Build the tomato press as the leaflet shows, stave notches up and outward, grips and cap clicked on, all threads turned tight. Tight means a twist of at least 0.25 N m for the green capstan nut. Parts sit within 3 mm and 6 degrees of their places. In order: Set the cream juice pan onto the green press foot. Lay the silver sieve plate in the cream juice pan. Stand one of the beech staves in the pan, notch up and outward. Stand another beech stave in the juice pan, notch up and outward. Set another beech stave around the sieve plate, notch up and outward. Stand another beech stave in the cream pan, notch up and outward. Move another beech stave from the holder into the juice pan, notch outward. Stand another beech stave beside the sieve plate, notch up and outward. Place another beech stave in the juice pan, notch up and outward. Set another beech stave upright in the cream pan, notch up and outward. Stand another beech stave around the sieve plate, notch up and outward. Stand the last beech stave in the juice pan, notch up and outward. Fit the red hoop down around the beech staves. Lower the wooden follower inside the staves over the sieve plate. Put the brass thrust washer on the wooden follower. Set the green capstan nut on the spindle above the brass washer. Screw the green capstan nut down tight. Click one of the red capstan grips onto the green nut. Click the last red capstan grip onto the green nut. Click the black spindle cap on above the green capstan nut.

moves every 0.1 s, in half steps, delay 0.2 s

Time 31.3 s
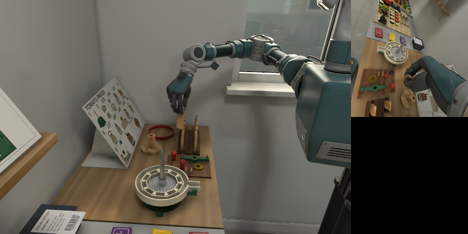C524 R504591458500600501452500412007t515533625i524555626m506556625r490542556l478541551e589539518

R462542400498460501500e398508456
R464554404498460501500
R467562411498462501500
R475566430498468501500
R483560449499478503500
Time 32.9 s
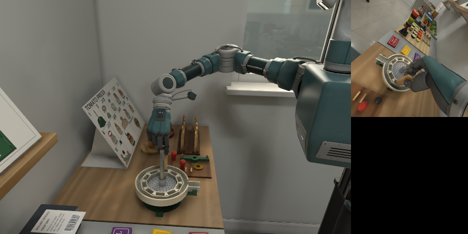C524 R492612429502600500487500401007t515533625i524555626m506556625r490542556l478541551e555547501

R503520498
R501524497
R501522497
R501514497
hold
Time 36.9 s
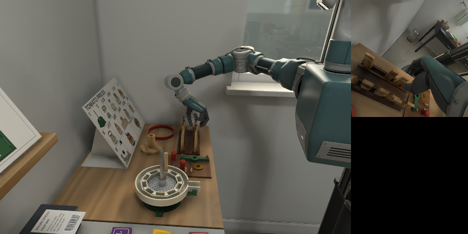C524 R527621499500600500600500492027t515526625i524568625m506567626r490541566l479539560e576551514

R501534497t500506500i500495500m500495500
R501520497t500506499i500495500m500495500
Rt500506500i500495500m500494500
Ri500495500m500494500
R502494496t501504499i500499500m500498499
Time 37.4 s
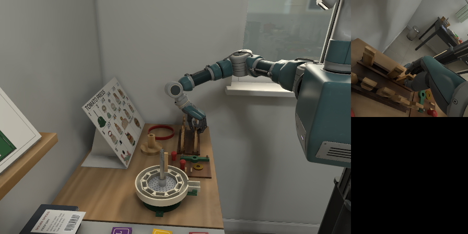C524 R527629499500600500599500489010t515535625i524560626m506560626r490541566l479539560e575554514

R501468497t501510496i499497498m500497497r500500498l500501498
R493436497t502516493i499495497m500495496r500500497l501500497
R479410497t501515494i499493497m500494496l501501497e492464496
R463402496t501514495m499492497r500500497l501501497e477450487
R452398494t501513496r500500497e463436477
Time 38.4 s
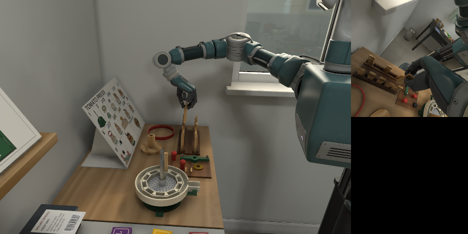C524 R511594494499600499599500484007t515537624i524559625m506559625r491540559l479540553e564534505

R438492404500534500500e438504448
R441498402500536500500r499501499l500501499e444508449
R443498401501536502500e446512449
R445500400501536502500e448516448
R448508398500536500500e454516446
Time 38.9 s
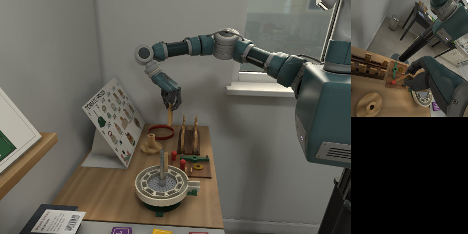C524 R494590471500600500589500455007t515537624i524559625m507559625r490542557l478542551e549532492

R455520398498538501500e461516454
R468534396499538503500e472522469
R479544398499538503500e481522479
R492556402498538501500e489530491
R499564406498536501500e493546500
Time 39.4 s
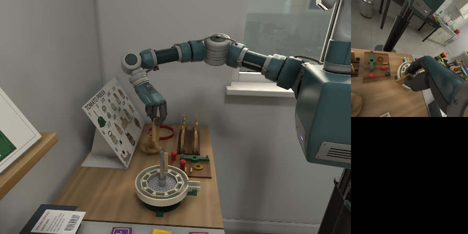C524 R484596444500600500570500429007t515537624i524559625m507559625r490542557l478542551e540537481

R503566426499528503500e492554503
R503560447499520503500
R503538472
hold
hold
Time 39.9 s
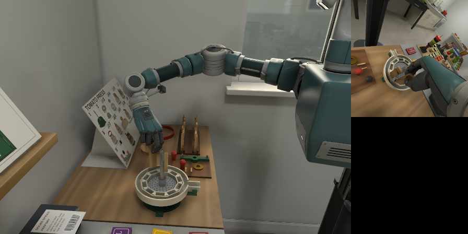C524 R483611428500600500553500415007t515537624i524559625m507559625r490542557l478542551e538546481

hold
R504504499497498499500
R504508499494496499500
R504512499
R504512499
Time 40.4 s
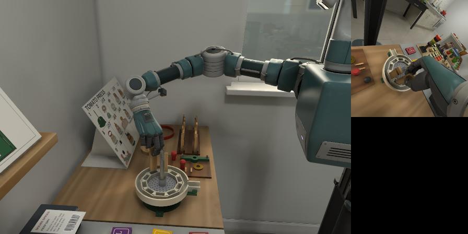C524 R483612428500600498554498416007t515537624i524559625m507559625r490542557l478542551e538547481

R503516498
R503520498
R502524496
R501524497
R501514497
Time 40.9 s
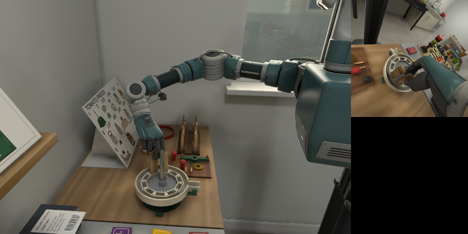C524 R484617428500600497554498416007t515537624i524559625m507559625r490542557l478542551e538550481

R502504499500500500500
hold
hold
Rt501510497i499495499m499494498r500501499
R501498497t500503499i500498499m500498499
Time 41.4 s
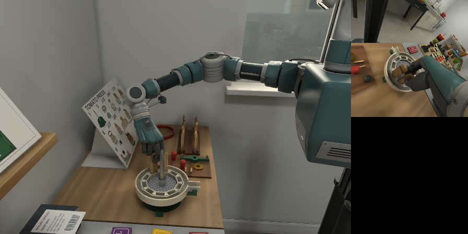C524 R484618428500600497554497416007t515537624i524559625m507559625r490542557l478542551e538552481

Rt500499500i500501500m500501500r500499500
R503492498t500499500r500499500
R504466499500498500500t500499500i500502500m500502500e500480500
R506440508500496500500t500498500i500503500m500502500e502464503
R520448540500482500500t500493500i500506500m500505500r500500502l500499501
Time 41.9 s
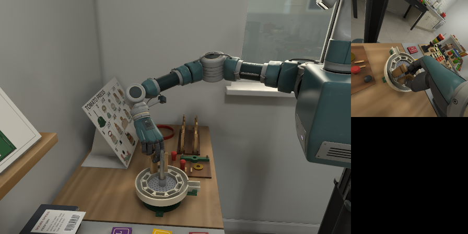C524 R484616428500600497555497416011t515535624i524561625m507561626r490542556l478542551e538550481

R537474576502466499500t500491500i500508500m500508500r500499504l500500503
R545498600503458501500i500505500m500506500l500499504e527494537
R549510605503456501500r500499506e527498537
R550518603502454499500l501497504e529504536
R549522602502454499500r500500504l501498503e527504533
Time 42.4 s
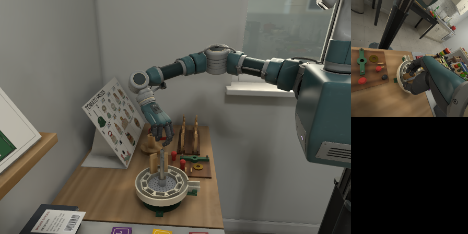C524 R492610448500600498575499434028t515526624i524569625m507569626r490540561l478541555e544545489

R549524602503454501500r500500502l501499503
R549524602503454501500r500500502
R549526602502454499500e535508534
R548526600502456499500l500500501e536500531
R541522586503462501500
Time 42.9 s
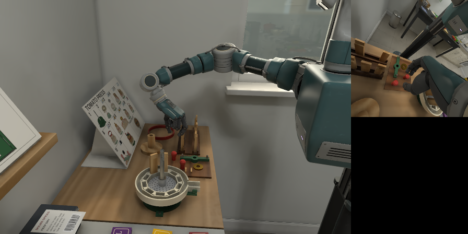C524 R504616475500600499595500469028t515525624i524569625m507569626r490540566l479539559e554546499

R532516565501470502500
R519508535
R508502512502494499500
hold
hold
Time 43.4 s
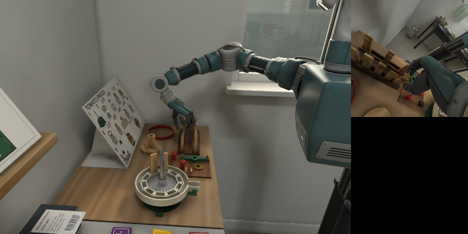C524 R511620489499600499600501490028t515525624i524569625m507569626r490540566l479539560e560546505

R501520497t500503500i500498500m500497500
R501538497500502500500t500505500i500496500m500494500
R501544497t500505500
R501536497t500505500i500496500m500494500
R502522496t500504500i500496500m500494500
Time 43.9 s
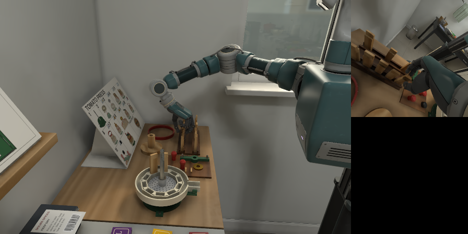C524 R511626489500600499599500490020t515529624i524565625m507564626r490540566l479539560e559550504

Rt500504500i500496500m500494500
Rt500504500i500496500m500494499
R501492497t500502500i500496500m500499499
R498468497t500500499i499496500e499480498
R490442492501502502500i499495500e495470496
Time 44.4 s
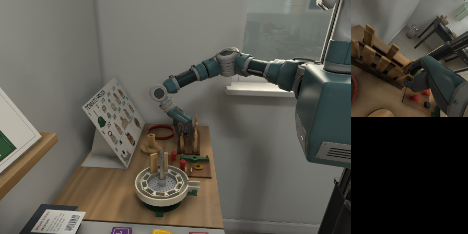C524 R511628489500600499599500490010t515533625i524559625m507558626r490540566l479539560e558551503

R464432476501506502500t500504499i499500500m500498500e477474480
R438436458500508500500t501511498i500499499m499496499r500500498l500501499e451486456
R420442443500510500500t501516496i499496498m499494497r500500497l501500497e430490436
R420452436502510499500t501515495i499493497m499493496r500500497l501500497e431494426
R430464424500510500500i499492497m500492496r500500497l501500497e434502424
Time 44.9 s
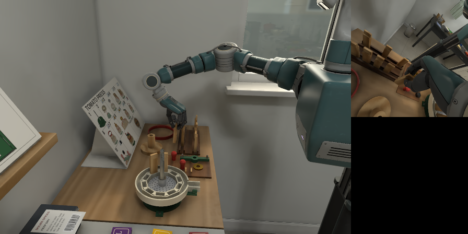C524 R499613482499600499599501484008t515535624i524559625m506558626r490540565l479539558e550545496

R437474414500510500500r500500497e441506419
R443486405501510502500r500500497l500500498e443512415
R447494400501510502500r500500497l500500498e447518410
R451500398501510502500e452522404
R456498402500510500500i498494498r500501497l500501498e461524399
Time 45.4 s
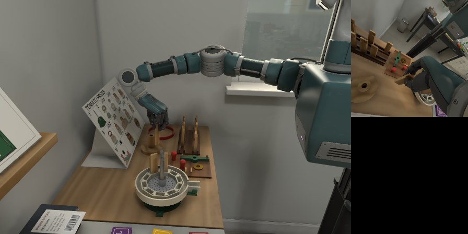C524 R482608460500600500597500475007t515535624i524558625m507557625r490540560l479539554e535547475

R470498426e473522417
R484500455499504503500e483512449
R492500474i499493498r500501499l500501499e489506466
R493496476501502502500e489508462
R494498473500502500500
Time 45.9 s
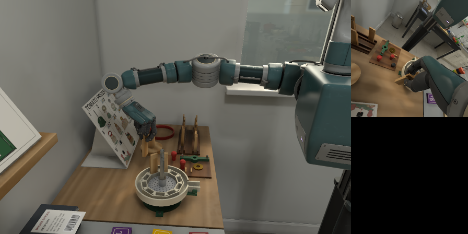C524 R474608444499600500595501470007t515536624i523558625m507557625r490541557l479541552e528550458

R495502472500504500500r499501499l500501499
R498504472499504498500
R495500472
R500498447501504502500
R511496416501508502500
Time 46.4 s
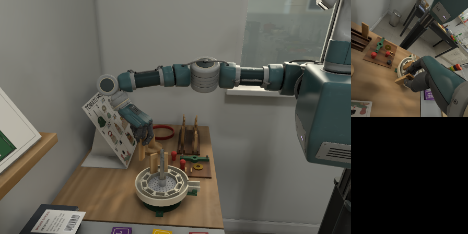C524 R472608437500600499595499467007t515536624i524558625m507557625r490542556l478542551e526552448

R528508416500508500500
R535520438500508500500
R526518468
R514508488
R505500497498500501500
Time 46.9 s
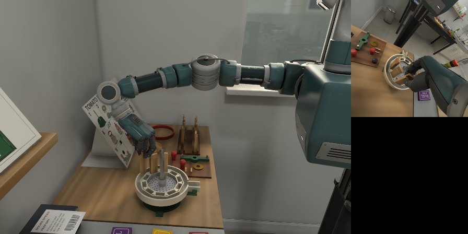C524 R477611421500600500593500462007t515536624i524558625m507557625r490542556l478542551e527549452

R503500498e500472483
hold
hold
hold
hold
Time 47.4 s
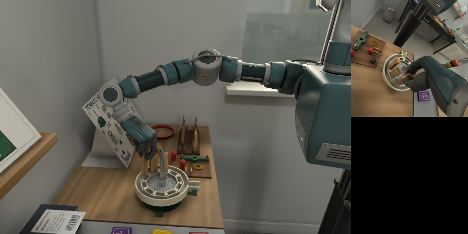C524 R477611420499600500593501462007t515536624i524558625m507557625r490542556l478542551e527545450

hold
R504502499495498496500
R506506498490496492500
R504510499t500513496m499491496r500501500
R503512498
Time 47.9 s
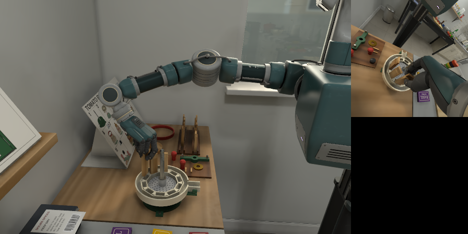C524 R477612421502600496593497463007t515536624i524558625m507557625r490542556l478542551e527547450

R503516498e498526497
R503520498
R504524499
R503522498
R503514498
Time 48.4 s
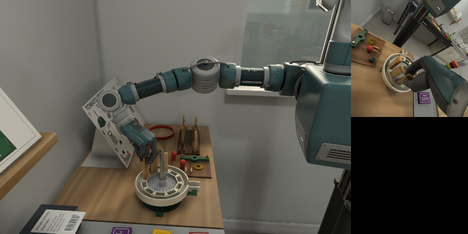C524 R477616421503600495593495464007t515535624i523557625m507557625r490543556l478542551e527552449

hold
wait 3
R504502499
hold
hold
hold
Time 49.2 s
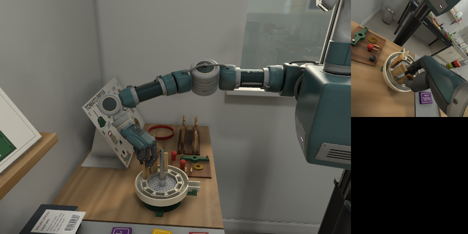C524 R477618421503600495593496464007t515535624i523557625m507557625r490543556l478542551e527553449

R503500498t500507498i500497499m499496498e502512499
Rt501500500i500499500m500499500e503514501
R504498499t500499500i500501500m500501500
R504492499t500499500i500502500m500502500
R504468499t500499500i500503500m500503500e500500507
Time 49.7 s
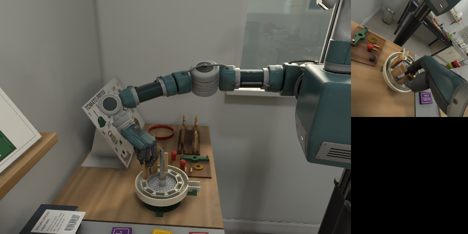C524 R477618421503600495593495464010t515533625i524558625m507558625r490543556l478542551e527555450

R505444504500506500500t500498500i500503500m500503500e505496525
R515448533500526500500t500492500i500508500m500509500r500499502l500499503e517486575
R527464561502550499500i500508500r500498506
R533478581502564499500m500506500r500499505l501498506
R535486585500568500500l500499503
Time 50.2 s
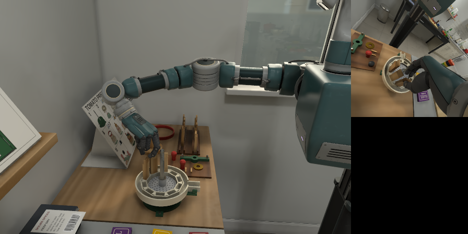C524 R480609427502600495585496448025t515527625i524566625m507567625r490541559l478541553e531551465

R537490584500568500500r500500502l500500503
R535490580500568500500r500500502l500500502
R534490579500568500500r500500502
R533492581502568499500r500500502e596492589
R533492581502568499500l501500501e596490578
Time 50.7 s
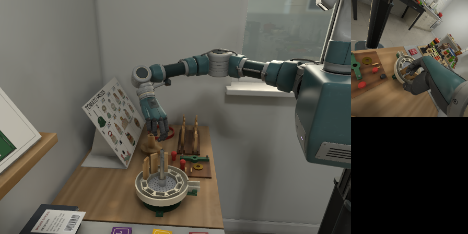C524 R488606449499600496540496408029t515525625i524569625m507569625r490541564l478540558e551550497

R533494581502568499500r500500501e602490569
R533500581500568500500r500499501e597494558
R532504580500566500500l500499501
R534510579502566499500r500499501
R533514577502568499500
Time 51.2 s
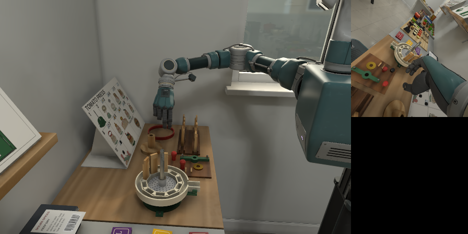C524 R496605471497600497480497402029t515525625i524569625m507569625r490540565l479540559e577548515

R531518578502568499500
R531520578502568499500e583502519
R531524578502568499500e581500513
R533526577502568499500e573502508
R531526578502566499500e568506505
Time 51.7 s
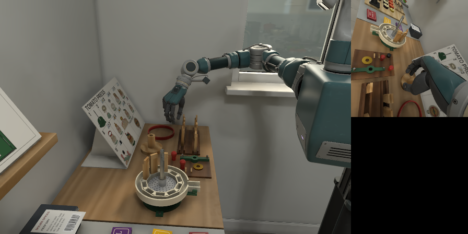C524 R505611495498600500423498436029t515525625i524569625m507569625r490540566l478539560e600548521

R531522578500566500500
R531524578500568500500
R530524576501568497500
R528522566501560497500
R522518555500548500500
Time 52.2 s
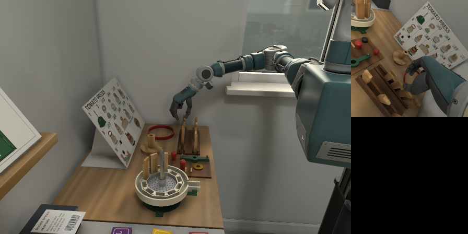C524 R512617514499600500401499485029t515525625i524569625m507569625r490540566l478539560e616550521

R514510532500528500500
hold
hold
hold
hold
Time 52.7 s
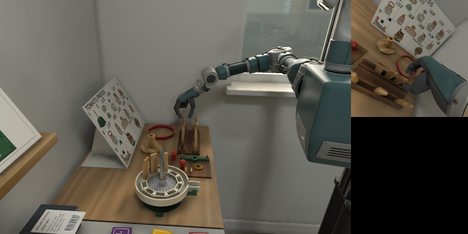C524 R515620521499600500400499508029t515525625i524569625m507569625r490540566l478539560e619551521

hold
hold
R499496496
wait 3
R502518496t500506500i500495500m500495500
R501538494502500499500
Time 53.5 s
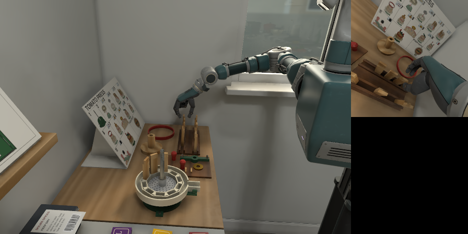C524 R515619521499600500400499508029t515525625i524569625m507569625r490540566l478539560e619551521

R501544494t500506500i500495500m500495500
R501536497t500505500i500495500m500495500
R503520498t500505500i500495500m500495500
Rt500505500i500495500m500495500
R502500496t500505500i500495500m500495500
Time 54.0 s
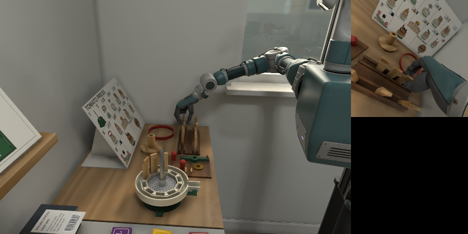C524 R515628521500600501400500508012t515533625i524560626m507560625r490540566l478539560e617552521

R501494497t500502500i500499500m500499500
R495468496t501507498i499497499m499498499r500500499l501500499
R485440496t501513495i499495498m499496497r500500497l501500497
R455428494500498500500t502516494i498493497m499493496e466480499
R422432492500494500500t502514495r500500497l501500497
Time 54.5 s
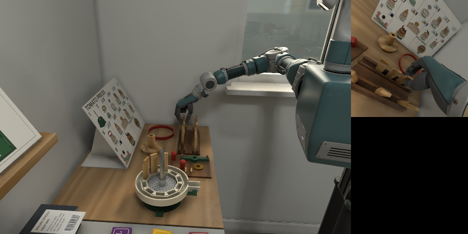C524 R513622521500600500400500508008t515536625i524559626m506559626r490540565l479539558e617551521

R403436488500494500500t502514495i499492497m500492497r500500497l501501497
R401440482500494500500
R409444465501492502500r500500497l500500498
R416454443501492502500l500500498e416474482
R431468419501492502500r500501497l500500498
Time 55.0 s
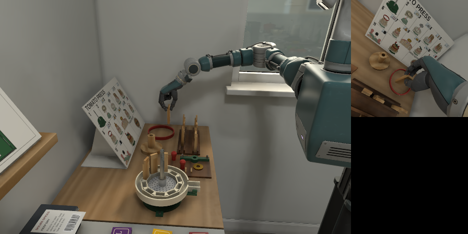C524 R488605516500600500400500501007t515536624i524558625m506558625r490540560l479540554e596545520

R446482402500494500500
R458494391500494500500
R463498388501494502500r500501499l500501499e441488477
R464498386501492502500e438484472
R464498386501492502500
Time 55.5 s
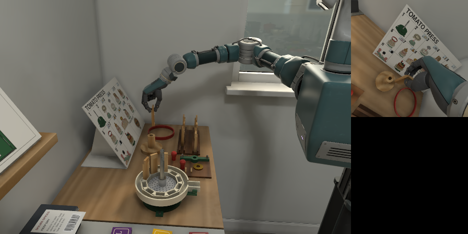C524 R476602493500600500400500496007t515536624i524558625m506558625r490541557l479540552e579541515

R464500386500494500500r499501499l500501499
R464500386500494500500
R466498388500494500500e433488454
R466498388500494500500
R466498388500494500500
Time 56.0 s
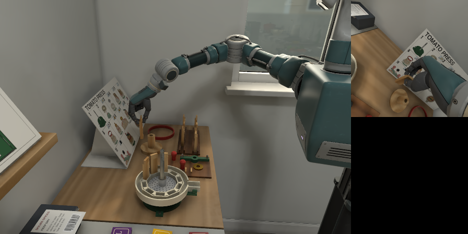C524 R466603464500600501401500490007t515536624i524558625m506558625r490542556l478542551e562538505

R466500388498492501500
R472500386499492503500e439498438
R485502385501492502500e446494438
R512504388501494502500e458496449
R542512397500494500500e476498468
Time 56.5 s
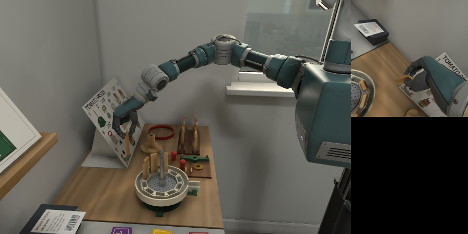C524 R458603435499600501401500483007t515536624i524558625m506558625r490542556l478542551e546536490

R569516410498492501500e489496483
R581518424500492500500e496498493
R573528441500494500500e495506496
R555534456
R529526475
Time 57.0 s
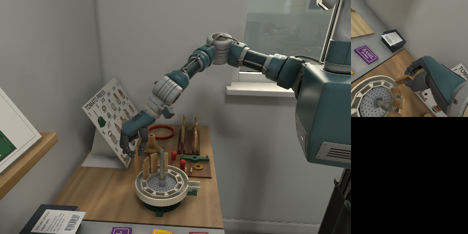C524 R473607413499600500403499477007t515536624i524558625m506558625r490542556l478542551e543536485

R510510491
hold
hold
R501502497501500502500
R499504496502500503500
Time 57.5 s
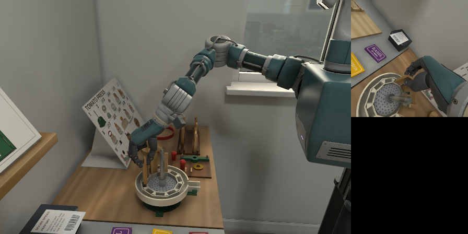C524 R477611411499600500403499477007t515536624i524558625m506558625r490542556l478542551e542537484

R501508497502500503500
R501512497
R502518499
R502522499
R501522497
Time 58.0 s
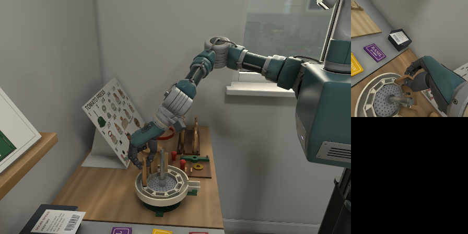C524 R476614410497600501403498477007t515536624i524558625m506558625r490542556l478542551e541539484

R502522496
R502514496
hold
hold
Rt501511497i498494498m500494497r500501500
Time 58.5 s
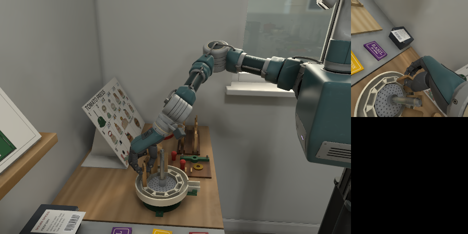C524 R476618410497600501403498477007t515536624i524558625m506558625r490542556l478542551e541542484

Rt500504499i499498499m500498499
R502498499t500499500i500501500m500501500r500499500
R502492499t500499500r500499500
R502468499t500499500i501502500m500502500e504474499
R503444508t500498500i500503500m500502500
R506448542500504500500t500495500i500506500m500506500r500500501l500499501
R512472579500508500500t500492500i500508500m500508500r500498503
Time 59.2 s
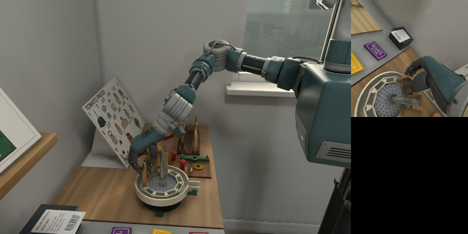C524 R476614411497600501403498477012t515534625i525560625m507560625r490542556l478542551e542538485

R514492604500510500500t500493500i500506500r500499506l501498505e556496566
R515498608499508498500l501499504e562496564
R514498606499508498500i499501500r500500503e565498560
R516500605502508499500r500500502l500500504e567502556
R517500604502510499500r500500502e565506550
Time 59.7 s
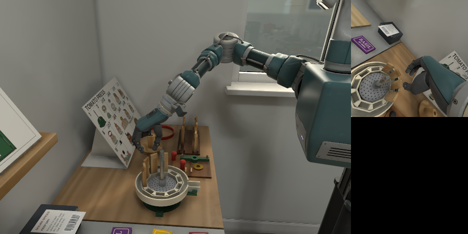C524 R479608434498600501401498484028t515525625i524568625m507569625r490540562l479539555e557536500

R518502606500510500500r500500502l501499502e567508546
R523502605500510500500r500500502l501500501e571508544
R533506603502508499500r500500502e573510540
R542512597501508497500l500500501e580516540
R549516595499510498500e581518534
